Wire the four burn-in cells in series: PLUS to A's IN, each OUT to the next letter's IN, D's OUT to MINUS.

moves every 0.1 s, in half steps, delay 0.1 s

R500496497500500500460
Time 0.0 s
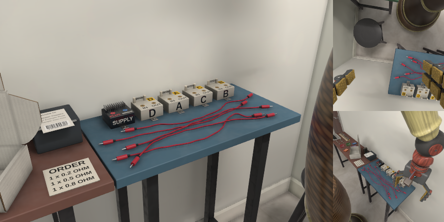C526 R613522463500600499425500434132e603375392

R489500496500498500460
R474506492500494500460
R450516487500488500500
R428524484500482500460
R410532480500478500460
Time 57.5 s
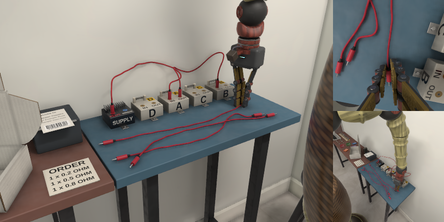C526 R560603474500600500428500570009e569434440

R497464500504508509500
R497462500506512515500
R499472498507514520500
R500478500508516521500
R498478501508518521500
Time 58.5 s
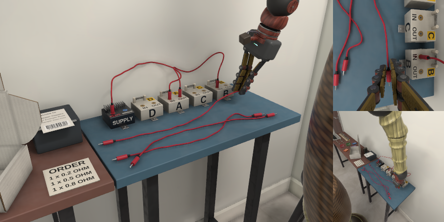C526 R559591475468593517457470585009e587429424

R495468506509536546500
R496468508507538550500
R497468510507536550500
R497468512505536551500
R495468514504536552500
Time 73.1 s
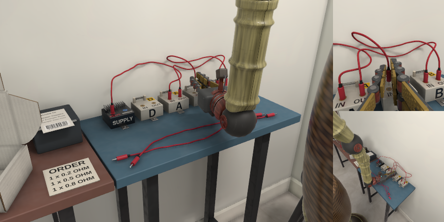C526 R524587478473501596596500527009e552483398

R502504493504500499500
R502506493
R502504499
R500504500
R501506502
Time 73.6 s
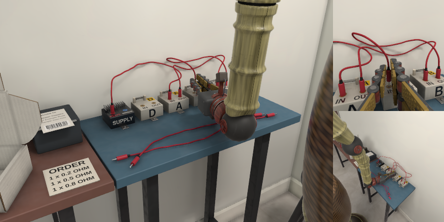C526 R524589477473499596596499527009e552486398

R502508499
R505514496497500500500
R504520495
R505522494496500498500
R505518494
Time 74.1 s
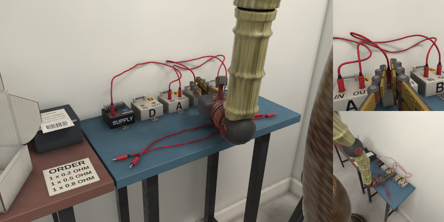C526 R524592477473499596596499527009e552490398

hold
R505502496497500500500
R502492499500500500500
hold
hold
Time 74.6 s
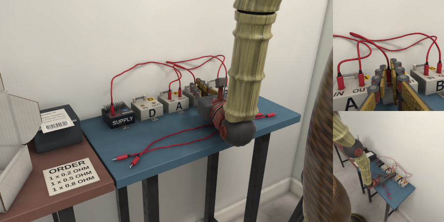C526 R523592477473499596596499527009e552489398

R502494499
R503496498
hold
hold
R503498498500500500510
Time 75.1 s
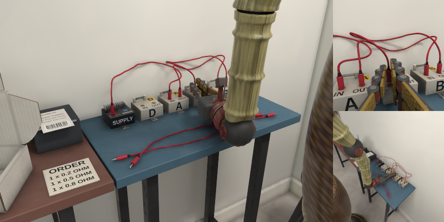C526 R524592477472499596596499528009e552489398

R503498498500500500508
hold
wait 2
R502496496
R505490484
R509484466498500501500
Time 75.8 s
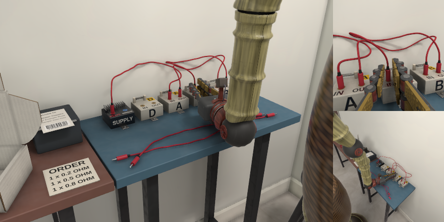C526 R524592477472499596596499527017e552489398

R513462453490504503500
R509440446480510503500
R491428437469512505500
R471436424460510507500
R452454416454510509500
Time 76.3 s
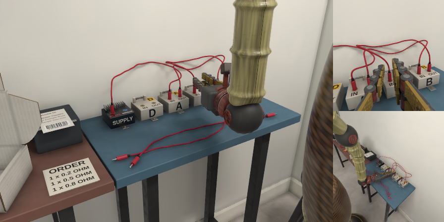C526 R524580463478515596598505521017e545461388

R442474408450512510500
R435488406445514513500
R434494407442514513500
R437498412440514512500
R440502415438514511500
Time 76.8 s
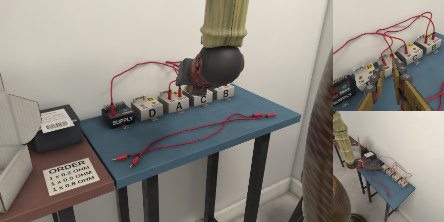C526 R510576439485556582598520504017e537432371

R441504417439516508500
R441506417438516506500
R438510416438516504500
R443514420438514501500
R455516439453510500500
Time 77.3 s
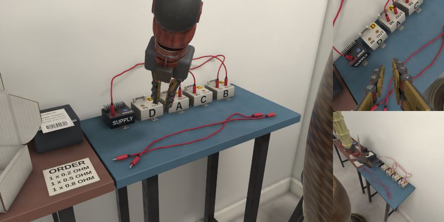C526 R495578417492589544595520477017e528416372

R470514460470506500500
R483512470479504498500
R485510474479504498500
R485512474480504497500
R485514474480504497500
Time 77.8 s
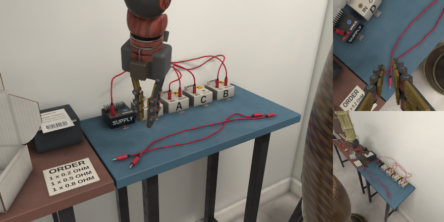C526 R487582407495598521594511468017e515413379

R487514475483504498500
R492514483487504500500
R498516487490502500500
R499516488492502499500
R499516486492502499500
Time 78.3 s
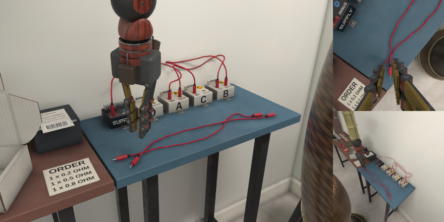C526 R484586402498600509593505464017e507415385

R495516486490502500500
R496516488490502500500
R493516488490502500500
R494520489493502500500
R497524492
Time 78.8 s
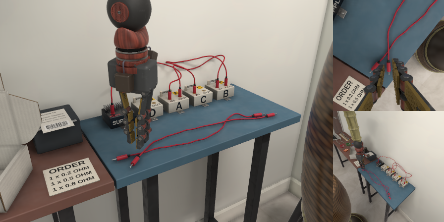C526 R482591399500600501592501462017e504420387

R501518494497500500500
hold
R503498500
hold
hold
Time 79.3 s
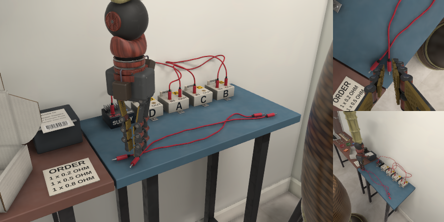C526 R482595399500600499592500461017e503423388

hold
R502504499
R503514498
R504522499
R503522500503498500500
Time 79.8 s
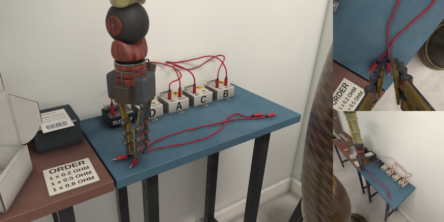C526 R482598399500600499592500461017e502426388

R503520500
R504516499500500500500
R506508508
R508500514500500500483
R507500512
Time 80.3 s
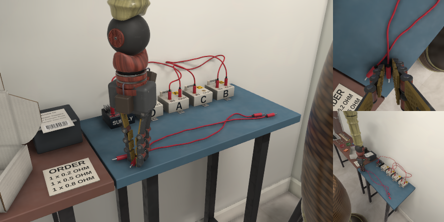C526 R483602400500600500592499462017e502430389

R504502505
hold
hold
hold
hold
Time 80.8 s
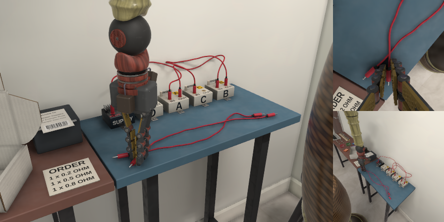C526 R483602401501600500592499462010e502430390

hold
hold
hold
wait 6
R503496500501500502500
R504480502504498502500
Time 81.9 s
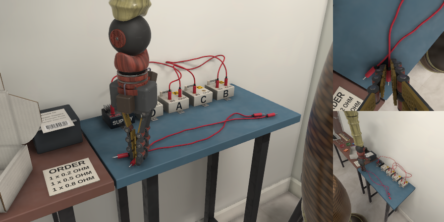C526 R483602401500600500592500462009e502430390

R504464502507498502500
R502458506511496502500
R503466508516494501500
R503472510518492501500
R504472509521492502500
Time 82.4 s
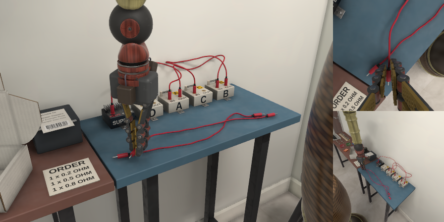C526 R483596402499600507594504465009e504423385

R506470508522492503500
R511474504520492503500
R511472514524490502500
R509466526536486501500
R507460532544482502500
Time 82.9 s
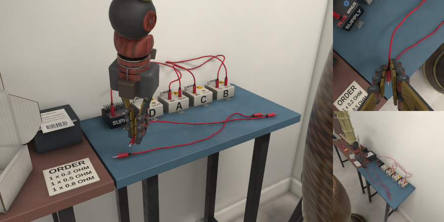C526 R483588406495596527596512475009e516421372

R507458542552480503500
R505460551557480503500
R506466558560478500500
R506472562560478498500
R506478565560478498500
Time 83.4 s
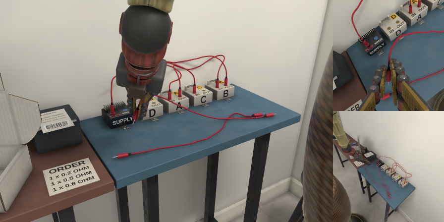C526 R483579419484573566598520502009e523430363

R507480570560478498500
R509484576559478496500
R510488580559478496500
R511498589559480499500
R512512590556480501500
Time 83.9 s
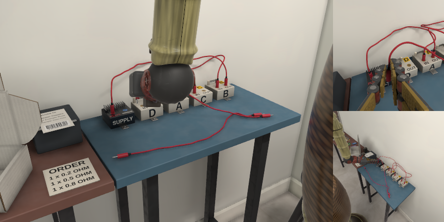C526 R482575439469532589595509530009e522453371

R514534579546484501500
R514550559533490501500
R512550533517496500500
R510540513
R508522501e529532486
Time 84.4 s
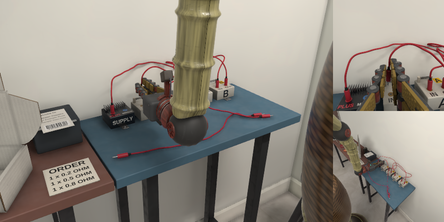C526 R483585455459504591591501541009e526479382

hold
hold
hold
hold
hold
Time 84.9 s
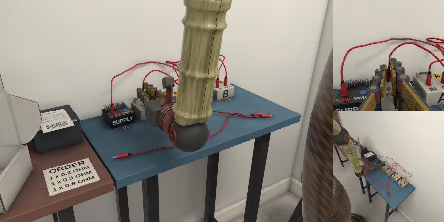C526 R483587455459505591591500541009e530481380

R503498500
hold
hold
hold
R502500496505500494500
R501504494509500488500
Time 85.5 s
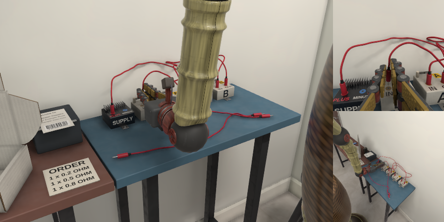C526 R483587455459505591591500541009e530482380

R501506494
R500506497
R502504499
R501504502
R503508500
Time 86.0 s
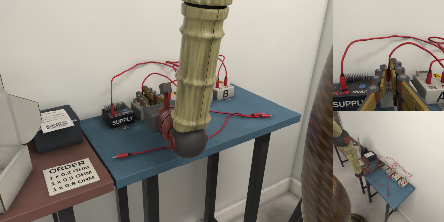C526 R483589454459503591591494541009e529485379

R506514498499500498500
R508520497
R508522497496500498500
R509518496
R509514496
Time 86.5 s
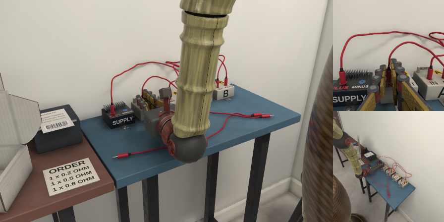C526 R483592454459503591591494541009e529488379

R506504498499500498500
R503494500502500499500
hold
hold
R503496500500500500500
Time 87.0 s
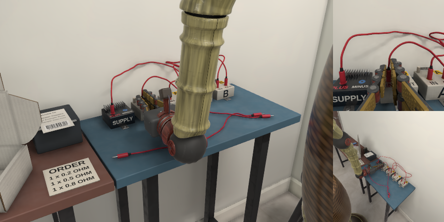C526 R483592454459502591591493541009e529488379

R504498499
hold
hold
R504500499499500498510
R504500499499500498509
hold
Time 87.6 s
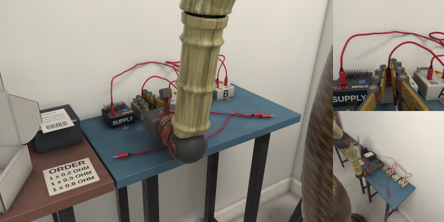C526 R483592454459503591591493541009e529488380

hold
R504498499
R505496496
R508490484
R516484468498500504500
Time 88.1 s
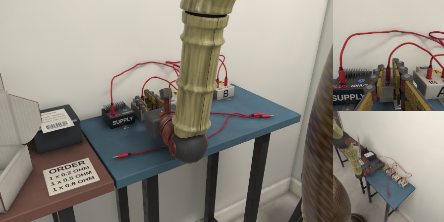C526 R483592454459503591591493541018e529487379

R519462456484502519500
R525440454472508536500
R538432467463516550500
R557440483456526558500
R568456497456534562500
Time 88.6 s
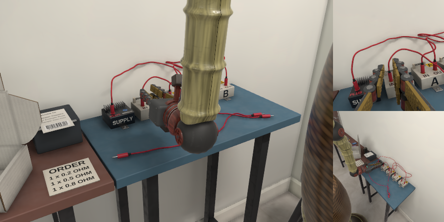C526 R491581444464513592591526532018e530465372

R574472505459538563500
R573488508464540562500
R570490510466544562500
R568494507466546562500
R563492508469548563500
